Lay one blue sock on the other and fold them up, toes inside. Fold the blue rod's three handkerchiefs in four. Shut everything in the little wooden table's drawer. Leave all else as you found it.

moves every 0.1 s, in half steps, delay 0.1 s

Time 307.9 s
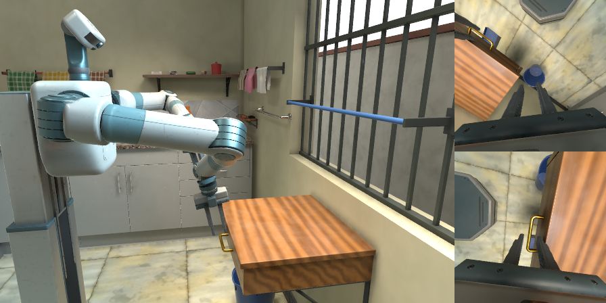C513 R492640511521598503597479515035e499533438 L472604581527596504422519559034e417519652

R464384444501504494500
R468386432503506492509
R476396421503508494500
R486408413503512494508
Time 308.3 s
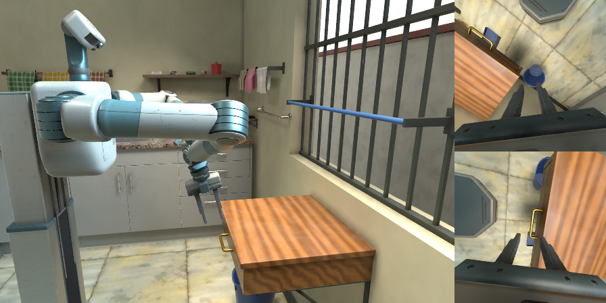C513 R487624505524597504596476513053e500521432 L472604581527596504422519559034e417519652

R494418398503516496500
R500428389505516497507e476446381
R505438381505516497500e468452369
R506450384505514497500e462462370
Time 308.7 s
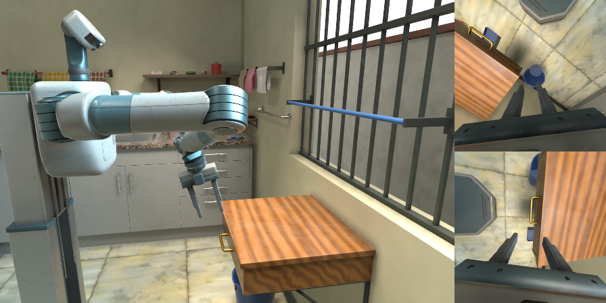C513 R486610488527596505596473504068e499512416 L472604581527596504422520559034e417519652

R507464404502512498500e466470395
R505478430
R503488458500506500500
R501496478500502500503
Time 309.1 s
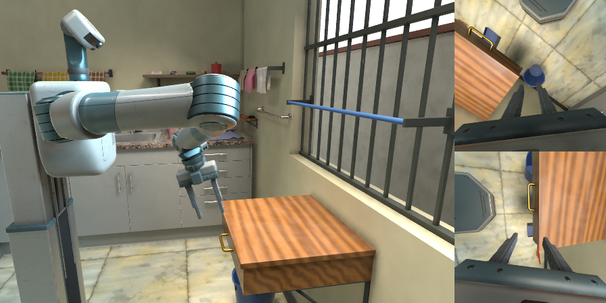C513 R487604474528596505596472498068e493506399 L472604581527596505422519559034e417519652

hold
R499498496
hold
hold
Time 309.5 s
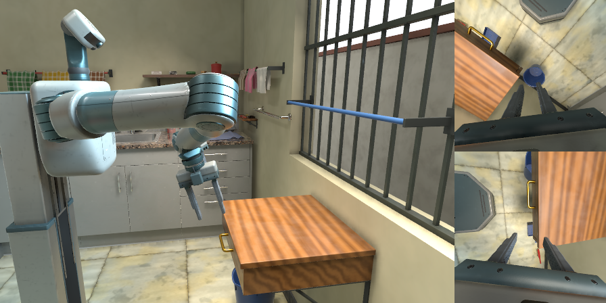C513 R488604473528596505596472498071e492506395 L472604581527596504422519559034e417519652

hold
hold
hold
hold
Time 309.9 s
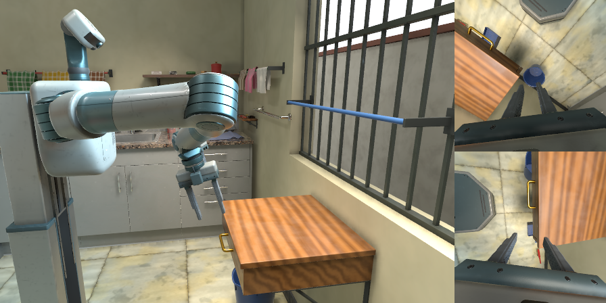C513 R487604473528596505596472498071e492506395 L472604581527596504422519559034e417519652

hold
hold
hold
hold
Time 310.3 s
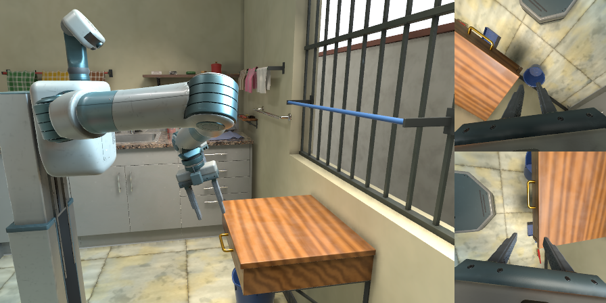C513 R487604473528596505596472498071e492506395 L472604581527596504422519559034e417519652

done
